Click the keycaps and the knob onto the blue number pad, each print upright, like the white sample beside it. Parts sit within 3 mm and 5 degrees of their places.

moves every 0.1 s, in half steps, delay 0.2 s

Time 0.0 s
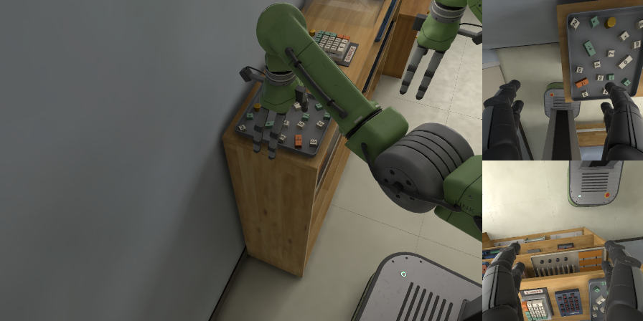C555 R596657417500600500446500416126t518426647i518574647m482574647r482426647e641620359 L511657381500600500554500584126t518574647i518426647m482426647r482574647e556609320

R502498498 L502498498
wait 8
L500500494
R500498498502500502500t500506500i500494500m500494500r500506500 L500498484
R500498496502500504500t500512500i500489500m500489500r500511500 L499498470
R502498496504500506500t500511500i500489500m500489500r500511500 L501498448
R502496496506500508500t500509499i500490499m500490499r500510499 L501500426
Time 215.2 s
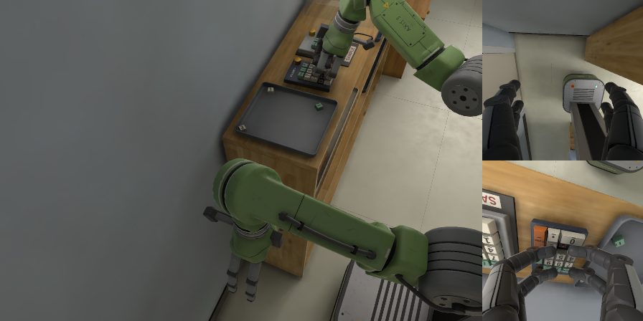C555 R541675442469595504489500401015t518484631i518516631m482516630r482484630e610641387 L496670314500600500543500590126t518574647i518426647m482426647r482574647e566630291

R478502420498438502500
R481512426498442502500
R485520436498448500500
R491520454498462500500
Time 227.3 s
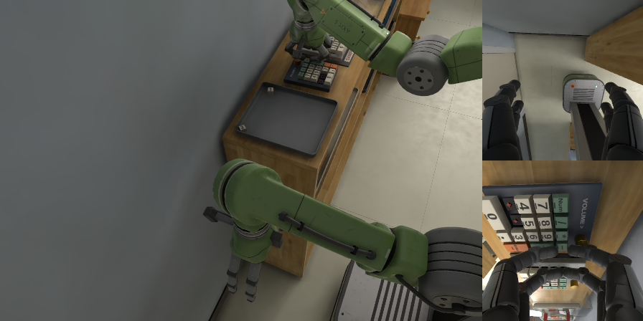C555 R536677462513595529408500540013t518486630i518516632m482508630r482492630e588637400 L496671314500600500543500590126t518574647i518426647m482426647r482574647e566630291

R502490498498500502500t500494501
Ri500501500m500503500r500497500
R502494500t500502500i500499499m500504500r500496500
Ri500498499
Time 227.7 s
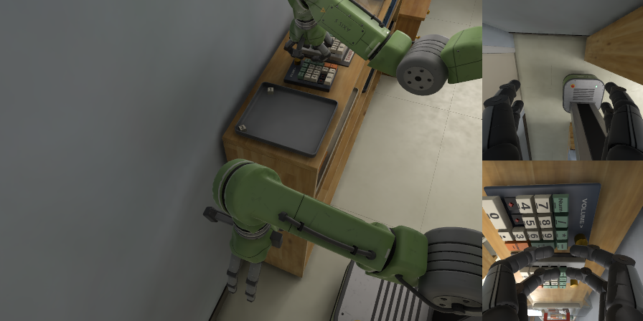C555 R536676462512595528408500540022t518480631i518518632m482512630r482488630e588637400 L496671314500600500543500590126t518574647i518426647m482426647r482574647e566630291

Rt500503499
hold
Rt500501500
R502500498t500503500i500497499m500498500r500502500
R502502500t500505500i500495499m500496500r500505500
Rt500505500i500495500
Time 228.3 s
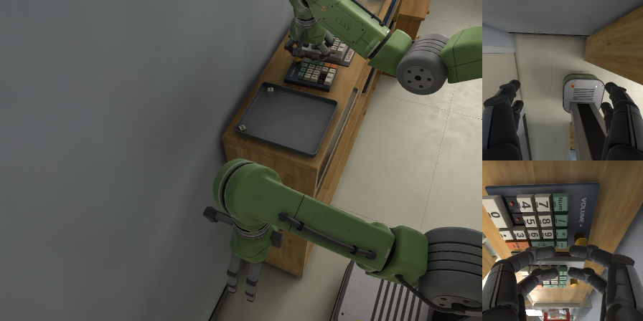C555 R536676462512595528408500540017t518484631i518516631m482515630r482485630e588637400 L496671314500600500543500590126t518574647i518426647m482426647r482574647e566630291

R504502500t500504500i500496500m500496500
R504502500t500501499i500497499m500497499r500502499
Rt501500500i500498500m500499500r500501500
R502500500t500500499i500498499m500499499r500502499
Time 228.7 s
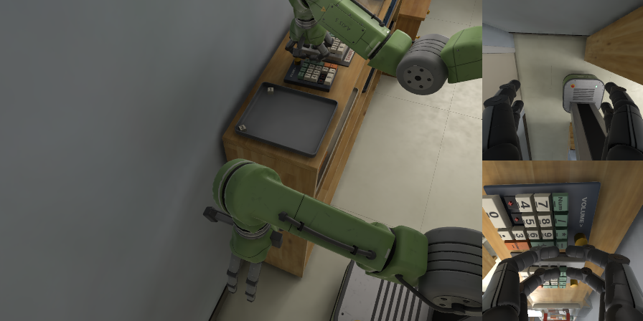C555 R537676463512595528408500540007t518489630i518512630m482512630r482489630e588637400 L496671314500600500543500590126t518574647i518426647m482426647r482574647e566630291

R502504500t500502499i500496498m500496498r500505498
R502506500t499500500i500499500m500499500r500501500
R504514500t500501500i500497499m500497499r500502499
R504522500t500503499i500495498m500495498r500504498
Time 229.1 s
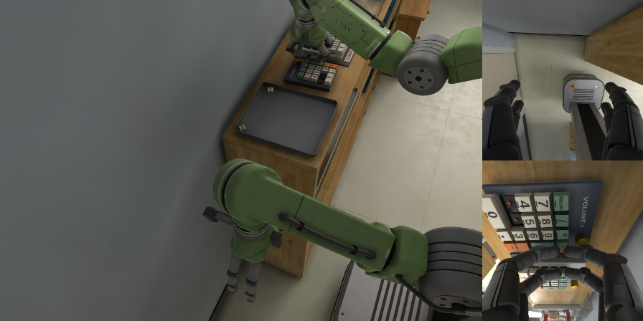C555 R537677463512595528408500540001t518490629i518508629m482508629r482492629e588637400 L496671314500600500543500590126t518574647i518426647m482426647r482574647e566630291

R506532500i500495498m500494497r500506497
R508538500t500502501
R508536498t500501502i500498501r500504498
R508534498i500497502m500496498
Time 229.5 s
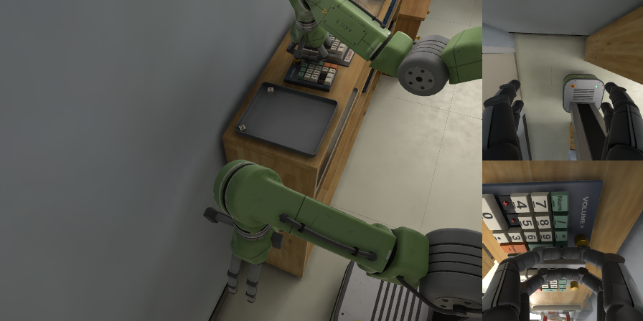C555 R537678463511595528408499540000t518493625i518505625m482506628r482494628e589638400 L496670313500600500543500590126t518574647i518426647m482426647r482574647e566630291

R506524498
R504512498
R502500498
R502488496
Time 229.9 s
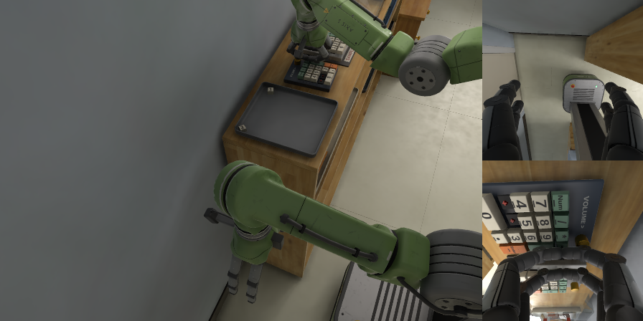C555 R537679463510596528408499540000t518493625i518506625m482506628r482494628e589638400 L496671313500600500543500590126t518574647i518426647m482426647r482574647e566630291

R502484496t500501502i500499501m500497499r500503499
R502484498t500501501i500500501m500499500r500501500
Rt500498502i500505502m500504502r500496502
Ri500504502
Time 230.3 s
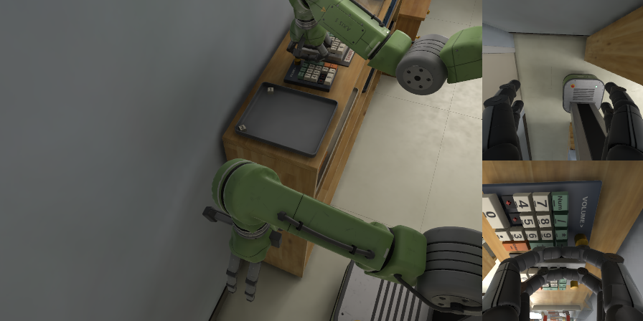C555 R537676463512595528408500540000t518493629i518506628m482506629r482494629e588637400 L495671314500600500543500590126t518574647i518426647m482426647r482574647e566630291

Rt500498501
Rm500501501
R500498498t500497500i500503500m500503500r500497500
R494496492502502502500t500493500i500507500m500506500r500493500
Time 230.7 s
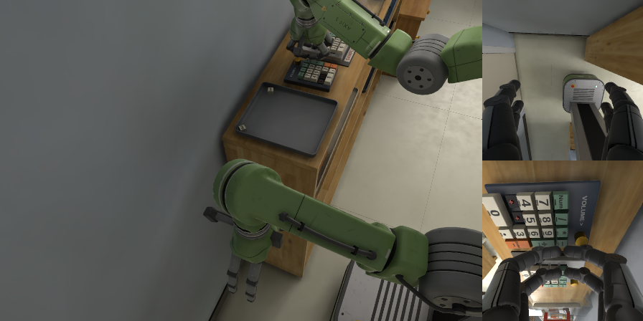C555 R537676463512595528408500540003t518491630i518509630m482510630r482491630e588637400 L496670314500600500543500590126t518574647i518426647m482426647r482574647e566630291

R484496482502502504500t500494500i500506500
R465498471504502508500
R451498461506502510500
R443498453506502512500
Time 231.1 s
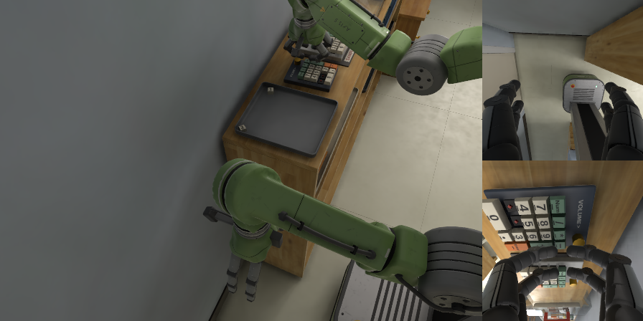C555 R534675461511595529409498541015t518484631i518515630m482515630r482485630e587637399 L496670314500600500543500590126t518574647i518426647m482426647r482574647e566630291

R441498451506502514500
R439498451506502514500
R443502453506502514500
R447512457504502512500
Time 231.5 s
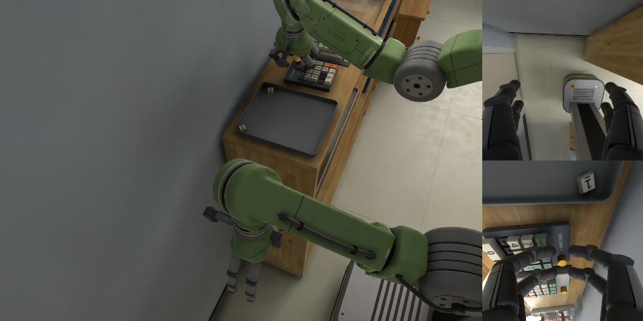C555 R523675453504594533410489542016t518484631i518516631m482516630r482484630e585638396 L496671314500600500543500590126t518574647i518426647m482426647r482574647e566630291

R453520461504502512500
R467520471
R482514482502500506500
R492506492
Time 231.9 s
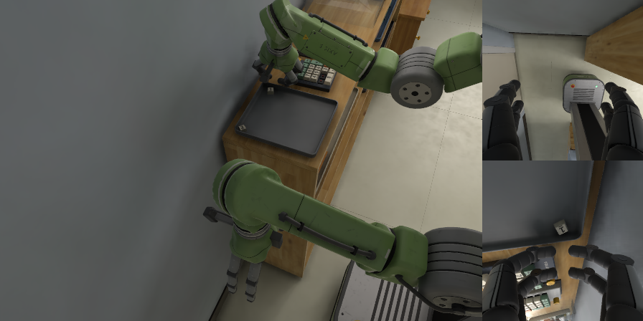C555 R510678443497593537412480543016t518484631i518516631m482516630r482483630e582639391 L496671314500600500543500590126t518574647i518426647m482426647r482574647e566630291

hold
hold
R502500500
hold
hold
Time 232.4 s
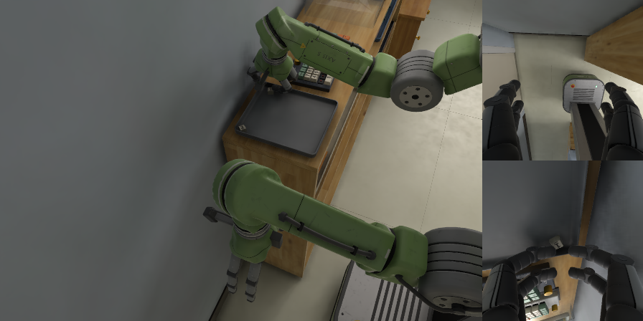C555 R508680441495593537412478543016t518484631i518516631m482516630r482483630e582639391 L496671314500600500543500590126t518574647i518426647m482426647r482574647e566630291

hold
Rt500506500i500495500m500495500r500505500
R504500500
R504502500i500495500m500495500
R504504500t500503500i500495500m500495500r500505500
Rt500503500i500495500m500495500r500505500
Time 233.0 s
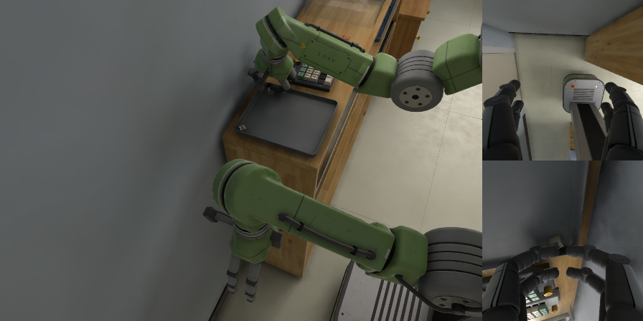C555 R508680441495593537412478543006t518489631i518512631m482511630r482488630e582639391 L496671314500600500543500590126t518574647i518426647m482426647r482574647e566630291

R502502500500500502500t500503500i500495500m500495500r500505500
R502504500t500504500i500495500m500495500r500505500
R502506498t500504500m500497500r500504500
R502506498t500501499i500496498m500497498r500503498
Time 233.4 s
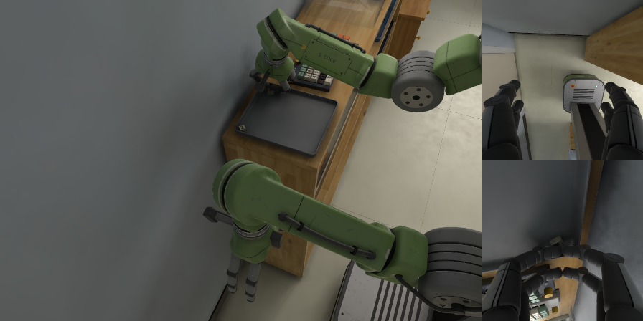C555 R508681441494593537413477543000t518493630i518507631m482507631r482492631e582639391 L496671314500600500543500590126t518574647i518426647m482426647r482574647e566630291

R502508498t500503498i500492495m500493495r500507495
R506508498t500504497i500490493m500490494r500509494
R508506492i500490494
R512506486i500490495
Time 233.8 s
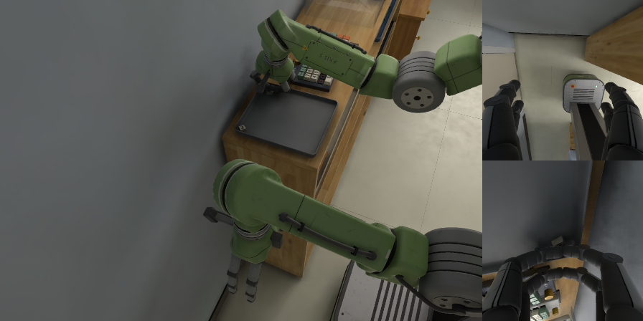C555 R509682441494593537413477543000t518495629i518506630m482505630r482494630e583640391 L496671314500600500543500590126t518574647i518426647m482426647r482574647e566630291

R516504480
R518504480
R518506480
R514506484
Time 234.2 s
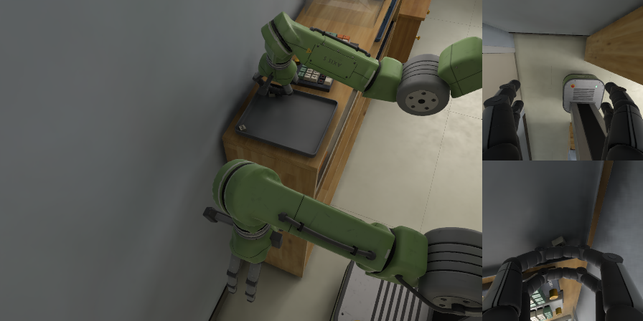C555 R511682438494593537413477543000t518495629i518506630m482505630r482494630e585641389 L496671314500600500543500590126t518574647i518426647m482426647r482574647e566630291

R508504490
R506502496
R504498498t500499501i500496499m500497499r500503499
R502490500i500497499
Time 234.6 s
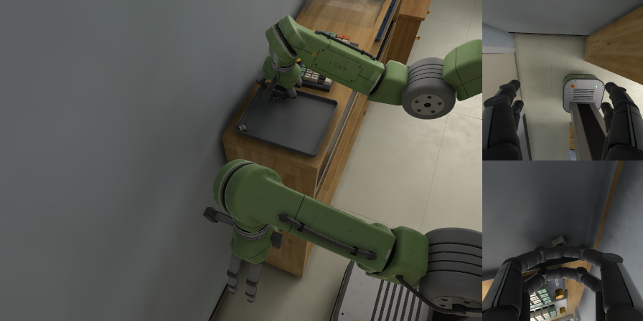C555 R512682436494593537413477543000t518495629i518506630m482505630r482494630e587642388 L496671313500600500543500590126t518574647i518426647m482426647r482574647e566630291

R502486500i500497498m500498498
R502488498r500503498
Rt500501499
Rr500502498
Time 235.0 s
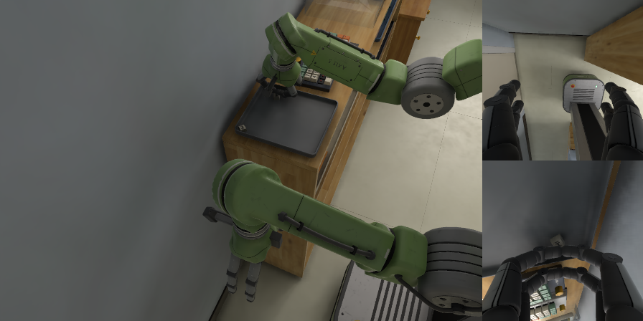C555 R513680436494593537413477543000t518493630i518506631m482506631r482493631e587641388 L496671314500600500543500590126t518574647i518426647m482426647r482574647e566630291

hold
Ri500498498
hold
R502500502
hold
Rm500498499
hold
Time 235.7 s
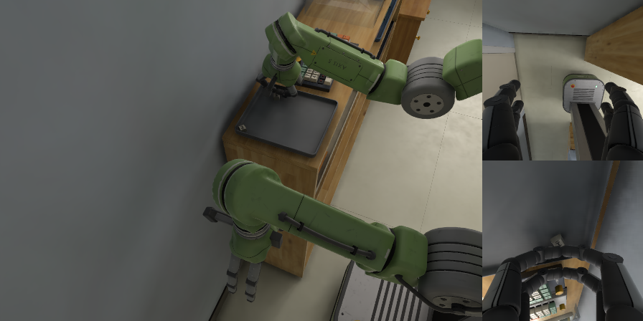C555 R513680436494593537413477543000t518493630i518506630m482506630r482493630e587641388 L496671314500600500543500590126t518574647i518426647m482426647r482574647e566630291

hold
R502496500500492496500t500499500i500499499m500499499r500501499
R500494500498484492500t500495501i500504500m500504500r500496500
R498496502494472486500t500491501i500510501m500510501r500491501
R496498502492462480500t500491501i500511501m500511501r500490501
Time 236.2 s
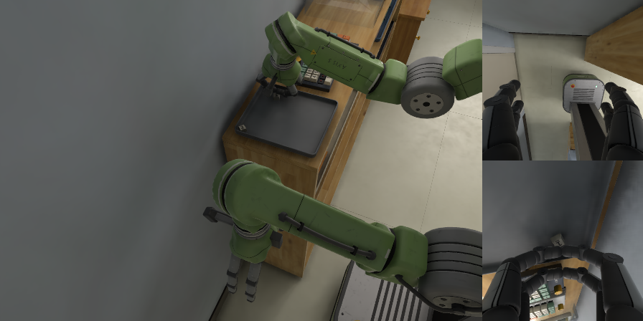C555 R513679436495593537411479540000t518492630i518506630m482506630r482493630e587641388 L496671314500600500543500590126t518574647i518426647m482426647r482574647e566630291

R496498500494458478500t500495500
R496498498496462478500i500503500
R498500500498472484500m500501500r500499500
R498500500500482492500
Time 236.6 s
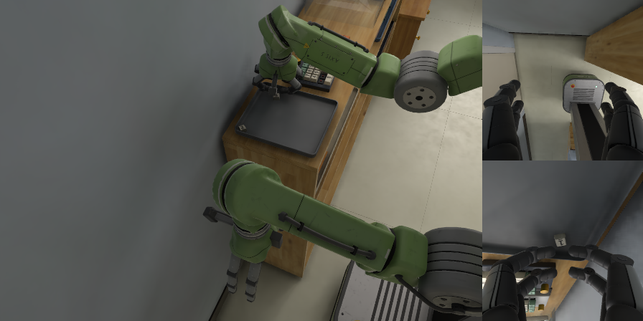C555 R512679436500595531401496512018t518483630i518517631m482517631r482483631e582638390 L496671314500600500543500590126t518574647i518426647m482426647r482574647e566630291

R500500498500492496500
R502500498t500501501m500499500r500501500
Rt500501501
Rt500501500
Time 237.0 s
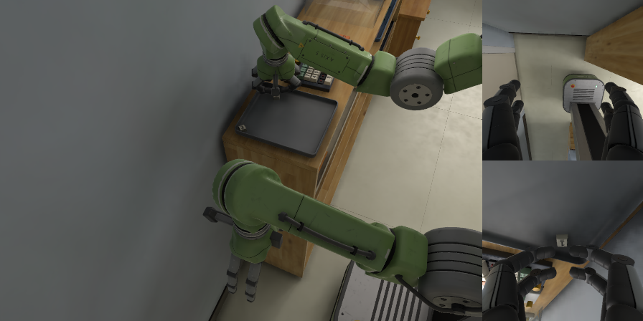C555 R511680436501595531400500504018t518483630i518517631m482517631r482483631e581637391 L496671314500600500543500590126t518574647i518426647m482426647r482574647e566630291

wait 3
R502510498
R502518498
R502518498
R502508500
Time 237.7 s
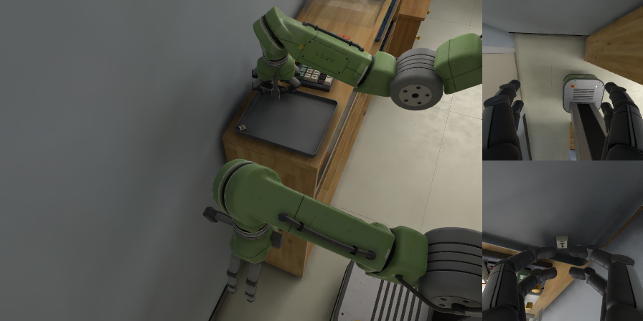C555 R511681436501595531400500504017t518484631i518517631m482517631r482484631e581637391 L496671314500600500543500590126t518574647i518426647m482426647r482574647e566630291

hold
R502500500
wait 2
Rt500502500i500497500m500497500r500503500
Rt500504500i500495500m500495500r500505500
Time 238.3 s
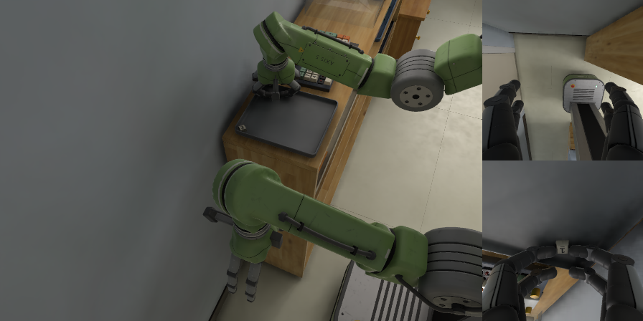C555 R511683436501595531400500504016t518484631i518517631m482517631r482484631e582638390 L496671314500600500543500590126t518574647i518426647m482426647r482574647e566630291

Rt500504500i500495500m500495500r500505500
Rt500499500i500499500m500494500r500505500
Rm500494500r500506500
Rm500494500r500506500
Ri500500499m500495500r500506499
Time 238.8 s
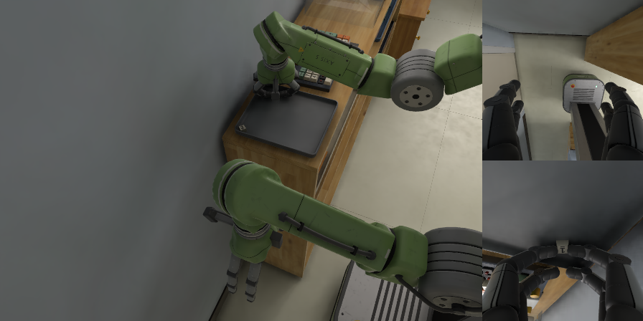C555 R511683436501595531400500504012t518486631i518514632m482510631r482489631e582638390 L496671314500600500543500590126t518574647i518426647m482426647r482574647e566630291

R500500498t500503499i500496498m500498499r500503497
Rt500504499i500494498m500497498r500504497
R502496498r500504497
R502490500m500498499
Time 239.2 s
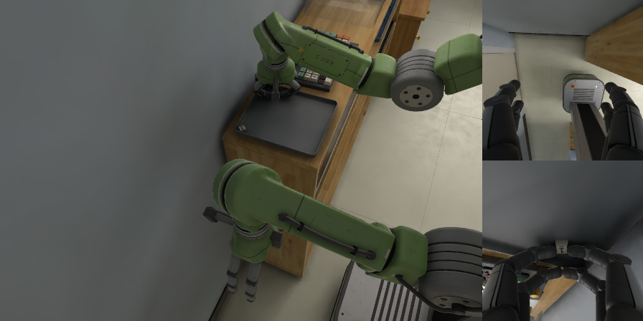C555 R511683436501595531400500504012t518485631i518514631m482506631r482492632e581638390 L496671314500600500543500590126t518574647i518426647m482426647r482574647e566630291

R502492500t500503498
Rr500503498
hold
hold
